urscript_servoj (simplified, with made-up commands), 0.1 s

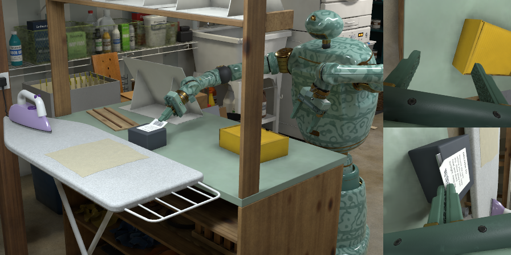R joints 85 42 -70 71 -141 45 -74, 789 -303 913, 83 12 -55, 54 9 84, 1. L joints 133 57 -113 95 -86 83 11, 564 270 1002, 17 -38 -91, 1 -92 38, 78. Torso joints 218. Base. Camera 2065 1554 1614, -58 -75 -31, -79 61 0
right: servoj([1.4799, 0.7308, -1.2173, 1.2325, -2.4608, 0.7912, -1.2870])
right: rq_move(252)
left: servoj([2.3198, 1.0009, -1.9684, 1.6624, -1.4929, 1.4564, 0.1925])
left: rq_move(74)
set_torso([0.218])
set_base([0.000, 0.000, 0.0000])

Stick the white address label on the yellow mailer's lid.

right: servoj([1.4858, 0.7288, -1.2249, 1.2271, -2.4471, 0.8054, -1.3028])
right: rq_move(255)
left: servoj([2.3207, 0.9997, -1.9680, 1.6612, -1.4927, 1.4577, 0.1923])
set_base([0.000, 0.000, -0.0004])
